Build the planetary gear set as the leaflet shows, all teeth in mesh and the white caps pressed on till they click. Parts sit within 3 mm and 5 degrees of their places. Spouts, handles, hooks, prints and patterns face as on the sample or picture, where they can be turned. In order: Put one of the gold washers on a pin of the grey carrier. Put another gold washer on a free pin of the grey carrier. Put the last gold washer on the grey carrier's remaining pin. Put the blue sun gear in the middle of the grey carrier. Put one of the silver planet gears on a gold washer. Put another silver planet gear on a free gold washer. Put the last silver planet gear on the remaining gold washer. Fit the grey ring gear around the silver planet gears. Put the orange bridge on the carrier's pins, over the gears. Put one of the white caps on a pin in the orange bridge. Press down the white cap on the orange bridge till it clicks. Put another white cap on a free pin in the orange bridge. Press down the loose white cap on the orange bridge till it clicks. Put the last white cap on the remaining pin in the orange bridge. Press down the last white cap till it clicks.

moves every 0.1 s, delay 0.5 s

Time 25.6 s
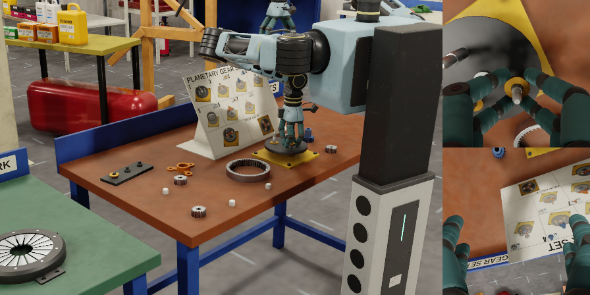C521 R552584749500600500414500448112t519434631i519566631m481566631r481434631e623541721 L561655680500600500528500404026t518522631i519480631m481482631r481519631e497569648

L438506478
L438507479
L439507479
L439507479e495503447
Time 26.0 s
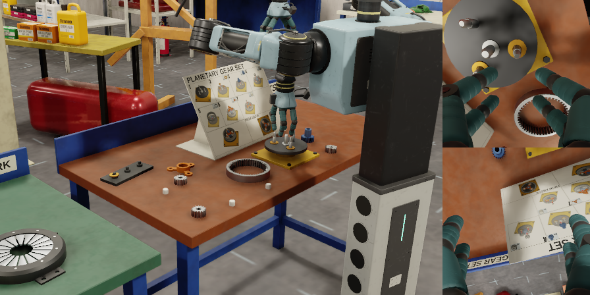C521 R552584749500600500414500448112t519434631i519566631m481566631r481434631e623541721 L548645676500600501528501404040t518528631i519472631m481472631r481528631e487563633

L439507479e498507448
L438507480e501511453
L438507479e504510459
L438508478e505507466
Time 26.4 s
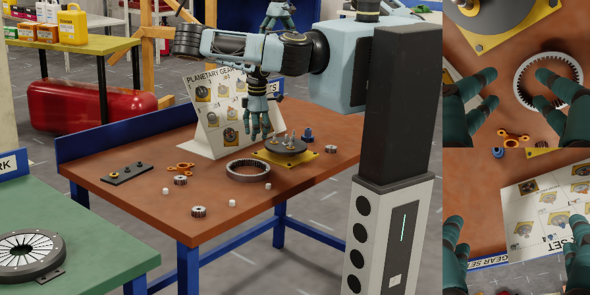C521 R552584749500600500414500448112t519434631i519566631m481566631r481434631e623541721 L522648668501600501528500404040t518528631i519472631m481472631r481528631e480564610

L438507479e506504473
L438507479e505503480
L438506479
L438507479
